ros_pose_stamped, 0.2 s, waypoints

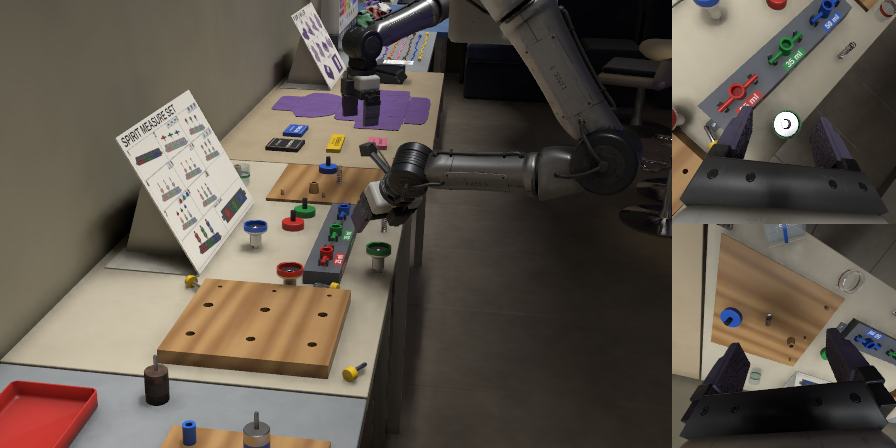R 296 -379 187, 0 0 -100, -58 81 0, 94. L 199 122 117, 38 -54 -75, -82 -57 0, 71. Base. Camera 56 1659 701, 13 -92 -36, -99 -15 2
right_pose: {position: {x: 0.2964, y: -0.3792, z: 0.1874}, orientation: {x: 0.305, y: -0.952, z: 0.001, w: 0.001}}
right_gripper: {position: 0.0940}
left_pose: {position: {x: 0.1992, y: 0.1221, z: 0.1171}, orientation: {x: 0.830, y: -0.431, z: 0.315, w: 0.163}}
left_gripper: {position: 0.0708}
base: {forward: 0.0000, left: 0.0000, turn_left: 0.000}

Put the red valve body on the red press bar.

right_pose: {position: {x: 0.2967, y: -0.3790, z: 0.1874}, orientation: {x: 0.305, y: -0.952, z: 0.001, w: 0.001}}
left_pose: {position: {x: 0.2240, y: 0.1530, z: 0.1186}, orientation: {x: 0.799, y: -0.544, z: 0.211, w: 0.142}}
base: {forward: 0.0000, left: 0.0001, turn_left: 0.000}
